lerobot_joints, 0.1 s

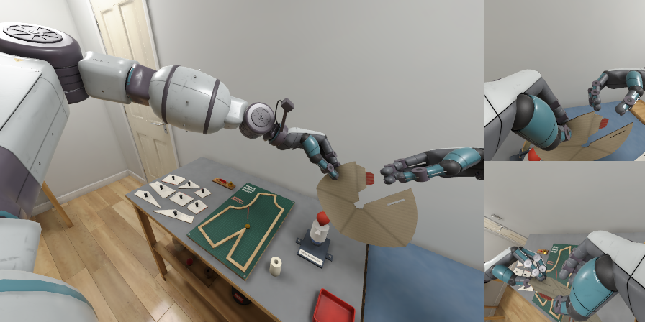R joints 101 51 -61 102 119 -62 59, 676 -55 435, -52 78 -36, 83 36 -42, 32, tips 21 32 153, 29 84 154, 6 84 155. L joints -21 126 43 118 140 -13 31, 665 69 406, -17 -78 -60, -98 21 1, 0, tips 19 -48 153, 25 -63 154, 5 -65 153. Torso joints 463. Base. Camera 200 51 649, 72 50 -48, 57 -82 0
{"right_j1.pos": 101.0, "right_j2.pos": 51.4, "right_j3.pos": -61.3, "right_j4.pos": 102.4, "right_j5.pos": 118.9, "right_j6.pos": -62.4, "right_j7.pos": 59.4, "right_grip.pos": 27, "right_thumb_x.pos": 21.5, "right_thumb_y.pos": 32.0, "right_thumb_z.pos": 152.9, "right_index_x.pos": 29.4, "right_index_y.pos": 84.0, "right_index_z.pos": 154.4, "right_middle_x.pos": 6.2, "right_middle_y.pos": 84.1, "right_middle_z.pos": 154.5, "left_j1.pos": -21.4, "left_j2.pos": 125.8, "left_j3.pos": 43.3, "left_j4.pos": 118.2, "left_j5.pos": 139.8, "left_j6.pos": -13.0, "left_j7.pos": 30.7, "left_grip.pos": 0, "left_thumb_x.pos": 19.3, "left_thumb_y.pos": -47.5, "left_thumb_z.pos": 152.5, "left_index_x.pos": 25.5, "left_index_y.pos": -62.8, "left_index_z.pos": 154.4, "left_middle_x.pos": 5.4, "left_middle_y.pos": -65.0, "left_middle_z.pos": 153.3, "t1.pos": 462.6, "forward.pos": 0.0, "left.pos": 0.0, "turn_left.pos": 0.0}

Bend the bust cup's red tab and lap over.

{"right_j1.pos": 101.0, "right_j2.pos": 48.2, "right_j3.pos": -61.7, "right_j4.pos": 99.1, "right_j5.pos": 121.3, "right_j6.pos": -65.2, "right_j7.pos": 58.1, "right_grip.pos": 27, "right_thumb_x.pos": 21.4, "right_thumb_y.pos": 31.6, "right_thumb_z.pos": 152.5, "right_index_x.pos": 29.4, "right_index_y.pos": 84.1, "right_index_z.pos": 154.4, "right_middle_x.pos": 6.2, "right_middle_y.pos": 83.4, "right_middle_z.pos": 154.0, "left_j1.pos": -19.3, "left_j2.pos": 125.6, "left_j3.pos": 40.1, "left_j4.pos": 119.0, "left_j5.pos": 139.9, "left_j6.pos": -12.2, "left_j7.pos": 36.0, "left_grip.pos": 0, "left_thumb_x.pos": 23.5, "left_thumb_y.pos": -68.0, "left_thumb_z.pos": 144.4, "left_index_x.pos": 28.3, "left_index_y.pos": -45.1, "left_index_z.pos": 146.8, "left_middle_x.pos": 6.0, "left_middle_y.pos": -61.2, "left_middle_z.pos": 150.7, "t1.pos": 462.8, "forward.pos": 0.0, "left.pos": 0.2, "turn_left.pos": 0.0}
